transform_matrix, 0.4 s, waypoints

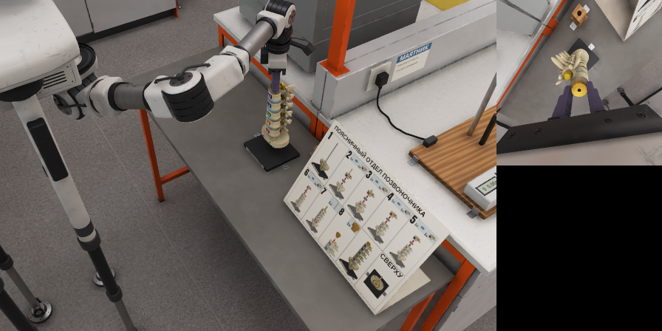R 744 -157 282, 0 0 -100, -57 -82 0, 27. Base. Camera 80 -1032 1171, 36 55 -75, 84 -54 1
matrix: 0.824 -0.567 -0.002 0.744 -0.567 -0.824 -0.001 -0.157 -0.001 0.002 -1.000 0.282; gripper: 0.027
base: 0.000 0.000 0.000

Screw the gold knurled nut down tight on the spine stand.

matrix: 0.721 -0.693 -0.002 0.744 -0.693 -0.721 -0.001 -0.157 -0.001 0.002 -1.000 0.283; gripper: 0.020
